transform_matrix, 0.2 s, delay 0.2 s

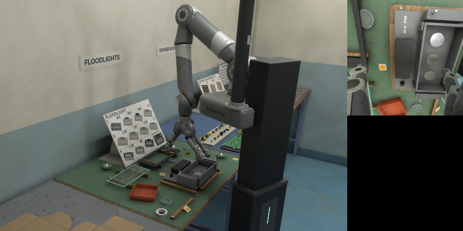R 305 115 121, 0 0 -100, -92 -40 0, 152, tips 0 -92 176, 30 125 157, 0 90 178, -30 125 157. Base. Camera -931 1114 830, 76 -57 -31, -59 -81 4
matrix: 0.398 -0.917 0.001 0.305 -0.917 -0.398 0.003 0.115 -0.003 -0.002 -1.000 0.121; gripper: 0.152; thumb: 0.000 -0.092 0.176; index: 0.030 0.125 0.157; middle: 0.000 0.090 0.178; ring: -0.030 0.125 0.157
base: 0.000 0.000 0.000

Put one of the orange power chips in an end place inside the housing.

matrix: 0.371 -0.929 0.001 0.315 -0.929 -0.371 0.002 0.089 -0.002 -0.002 -1.000 0.128; gripper: 0.129; thumb: 0.000 -0.077 0.176; middle: 0.000 0.072 0.178
